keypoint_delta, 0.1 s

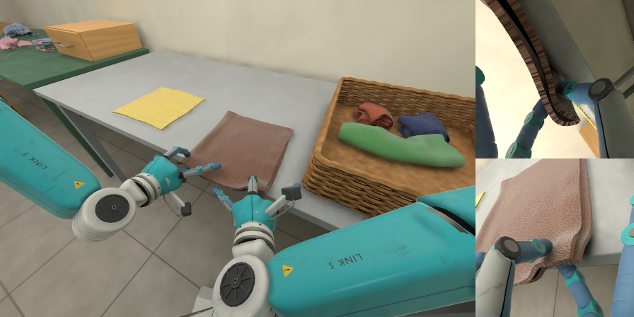R 39 318 218, 11 34 93, 14 92 -36, 10, tips 0 -12 122, 89 0 115, 0 11 121, -90 0 114. L -131 321 308, 34 33 88, 3 93 -36, 11, tips 0 12 122, 92 0 112, 0 -12 121, -93 0 111. Base. Head 13 46. Camera 341, 0 72 70, 100 0 0

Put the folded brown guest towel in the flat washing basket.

R500500500501509497499491504t500508496i501500499m500488494 L501501501499490504500510496t500493496i502500499m500512494r500500499
